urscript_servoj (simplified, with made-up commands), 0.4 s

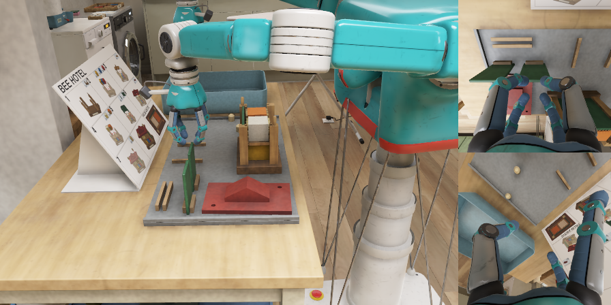R joints 100 57 -77 80 -75 96 -128, 532 -247 244, 1 0 -100, 99 -12 1, 68, tips 0 -41 123, 94 0 111, 0 41 123, -96 0 108. L joints 98 36 -86 73 -77 83 2, 544 117 137, -1 0 -100, 61 -79 0, 30, tips 0 22 123, 21 0 123, 0 -21 123, -21 0 123. Torso joints 389. Base. Camera 514 966 515, -6 -89 -45, -100 9 -4
right: servoj([1.7419, 0.9935, -1.3384, 1.4001, -1.3063, 1.6809, -2.2354])
right: rq_move(117)
right: set_thumb([0.000, -0.041, 0.123])
right: set_index([0.094, 0.000, 0.111])
right: set_middle([0.000, 0.041, 0.123])
right: set_ring([-0.096, 0.000, 0.108])
left: servoj([1.7088, 0.6368, -1.4968, 1.2674, -1.3364, 1.4526, 0.0423])
left: rq_move(195)
left: set_thumb([0.000, 0.022, 0.123])
left: set_index([0.021, 0.000, 0.123])
left: set_middle([0.000, -0.021, 0.123])
left: set_ring([-0.021, 0.000, 0.123])
set_torso([0.389])
set_base([0.000, 0.000, 0.0000])

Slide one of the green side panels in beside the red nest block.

right: rq_move(116)
right: set_index([0.097, 0.000, 0.108])
right: set_ring([-0.095, 0.000, 0.109])
left: servoj([1.7052, 0.6352, -1.4993, 1.2693, -1.3421, 1.4463, 0.0445])
left: rq_move(194)
left: set_thumb([0.000, 0.021, 0.123])
set_base([0.000, 0.000, 0.0002])
